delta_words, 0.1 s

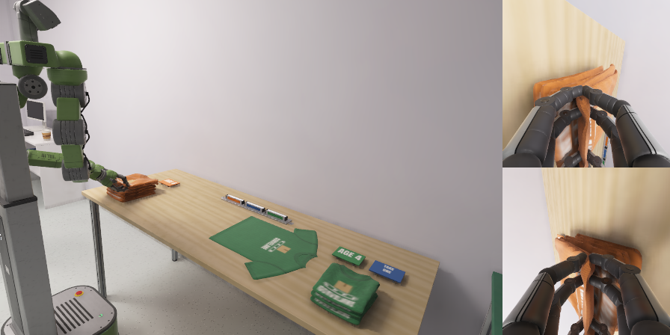R -688 639 1624, 50 58 65, -35 82 -46, 0, tips 19 -5 147, 18 11 146, -18 10 144, -18 -7 146. L -799 639 1711, 50 58 64, 35 -82 46, 0, tips 19 -1 145, 18 -10 147, -18 -12 145, -18 6 147. Base. Camera 733, 2 29 96, 100 -6 0

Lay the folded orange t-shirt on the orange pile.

R left 2 down 3 near 2 tipaway 1t499526484i500464478m500470483r500534477 L left 2 down 2 near 3 tipaway 1t500477484i500537476m500532481r500464475 B500500500
